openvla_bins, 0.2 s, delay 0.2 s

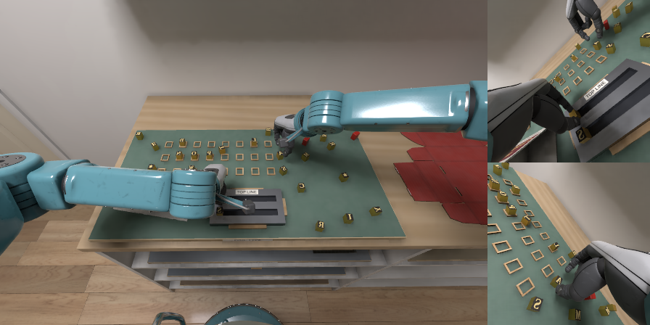R 111 -45 614, 0 63 78, -32 -74 59, 19, tips 15 24 124, 15 70 125, 7 44 74. L -61 85 538, 1 62 78, 2 78 -62, 5, tips 16 -33 125, 15 -60 126, 7 -45 64. Base. Head 0 52. Camera 520, 0 -62 -78

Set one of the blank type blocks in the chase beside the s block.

128 132 133 128 128 128 25 128 129 128 128 126 128 128 128 128 128 128 128 129 128 128 16 128 131 128 128 126 128 128 128 128 128 128 128 128 128
